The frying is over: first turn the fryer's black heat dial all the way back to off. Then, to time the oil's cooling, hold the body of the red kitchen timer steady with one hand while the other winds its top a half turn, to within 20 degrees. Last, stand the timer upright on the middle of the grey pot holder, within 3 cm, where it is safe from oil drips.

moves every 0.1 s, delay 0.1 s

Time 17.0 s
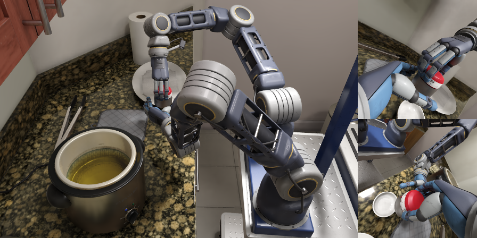C542 R485664469500600500508500400055t513506605i518572605m503575605r490570602e552631530 L484672467516511598599500483070t512501604i518419606m504418605r490418602e513599379

L503500508t500486500i500512500m500512500r500512500
L502500504t500495500i500511500m500512500r500512500
Lt500494500i500502500m500501500r500505500
Lt501482499i500506501m500502500
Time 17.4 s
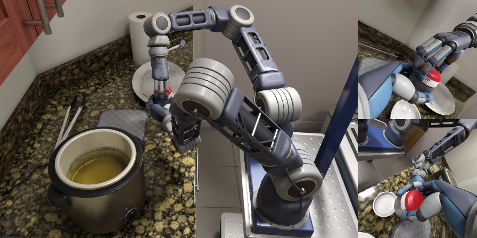C542 R485664469500600500508500400055t513506605i519572605m503574605r490569602e552630530 L485672468516511598599500484058t513495604i518424605m503424605r490429602e512599381

Lt501470495i500511500m500504499
Ri498484499 Lt502469494i500516499m500508499
Lt502470494i499518499m500511499r500501500
Li499519499
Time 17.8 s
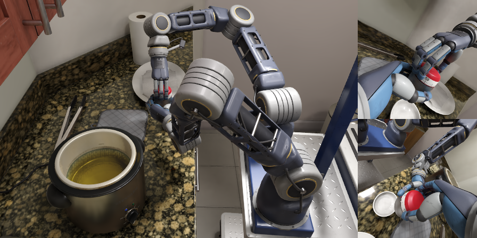C542 R485664469500600500508500400055t513506605i517572606m503574605r489569602e552630530 L485672468516511598599500484056t512491604i518423605m504423605r490428602e512599381

hold
hold
R501498499500509500500
R501498498500520500500t500530494
R502498498500531500500
